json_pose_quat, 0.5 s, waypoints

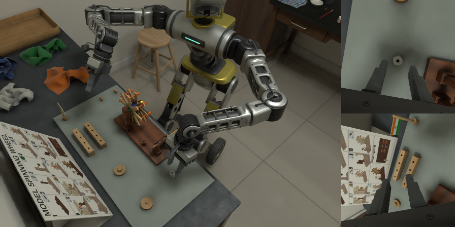R 531 -199 206, 65 0 -76, -72 -32 -61, 28. L 554 227 74, 25 -6 -97, -23 -97 0, 38. Base. Camera 944 473 938, -52 -36 -77, -59 81 2
{"right": {"position": [0.531, -0.199, 0.206], "rotation": [0.200, -0.763, 0.548, -0.280], "gripper": 0.028}, "left": {"position": [0.554, 0.227, 0.074], "rotation": [0.015, 0.985, -0.113, 0.130], "gripper": 0.038}, "base": [0.000, 0.000, 0.000]}

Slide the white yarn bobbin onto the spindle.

{"right": {"position": [0.531, -0.199, 0.204], "rotation": [0.199, -0.763, 0.548, -0.279]}, "left": {"position": [0.564, 0.224, 0.034], "rotation": [0.016, 0.984, -0.117, 0.130]}}
